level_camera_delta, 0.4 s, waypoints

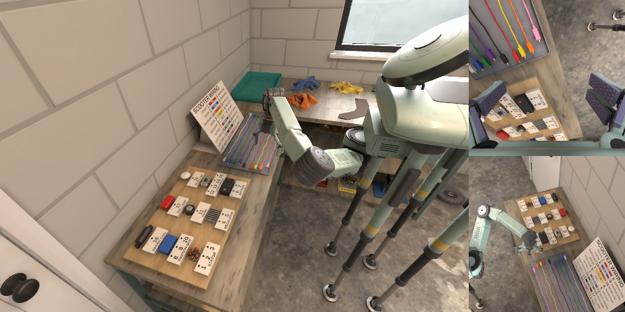R 119 641 803, -8 99 -14, 76 -3 -65, 120. Base. Camera 812, -3 64 76, 100 5 0

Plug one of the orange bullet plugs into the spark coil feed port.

R497507506498495501460 B500500500
